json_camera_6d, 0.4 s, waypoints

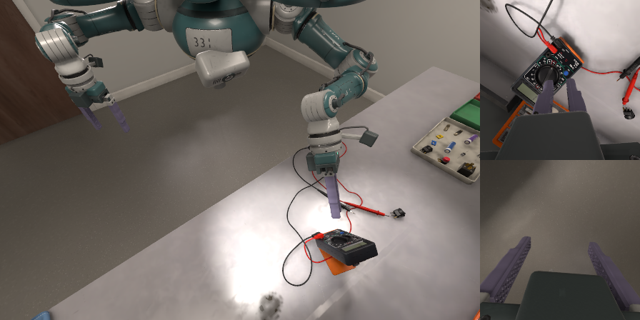R -375 -98 647, 5 63 78, -98 -10 14, 80. L 213 110 494, 23 95 19, 45 -28 85, 17. Camera 562, -5 -63 -78
{"right": {"position": [-0.375, -0.098, 0.647], "rotation": [-0.168, 0.771, -0.614, -0.985, -0.103, 0.141], "gripper": 0.080}, "left": {"position": [0.213, 0.110, 0.494], "rotation": [-0.863, 0.109, 0.493, 0.450, -0.277, 0.849], "gripper": 0.017}}

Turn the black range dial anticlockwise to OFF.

{"right": {"position": [-0.375, -0.098, 0.647], "rotation": [-0.168, 0.771, -0.614, -0.985, -0.103, 0.141], "gripper": 0.080}, "left": {"position": [0.210, 0.131, 0.486], "rotation": [-0.518, 0.142, 0.844, 0.816, -0.214, 0.537], "gripper": 0.017}}
